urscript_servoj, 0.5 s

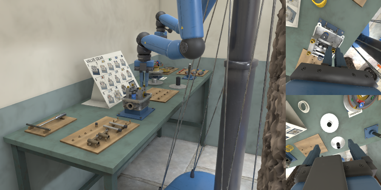R joints 20 28 81 0 -108 -20, 562 -394 265, 0 0 -100, 0 -100 0, 94. L joints -18 -18 116 0 -98 135, 309 144 156, 0 0 -100, -88 -47 0, 14. Torso joints 845. Base. Camera -435 1143 484, 58 -76 -30, -80 -60 0
servoj([0.3534, 0.4812, 1.4054, -0.0002, -1.8868, -0.3535]) # right
rq_move(0) # right
servoj([-0.3058, -0.3211, 2.0282, -0.0045, -1.7078, 2.3625]) # left
rq_move(217) # left
set_torso([0.845])
set_base([0.000, 0.000, 0.0000])

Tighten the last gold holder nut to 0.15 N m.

servoj([-0.3058, -0.3206, 2.0270, -0.0047, -1.7070, 2.3607]) # left
rq_move(255) # left
set_base([0.000, 0.000, -0.0002])
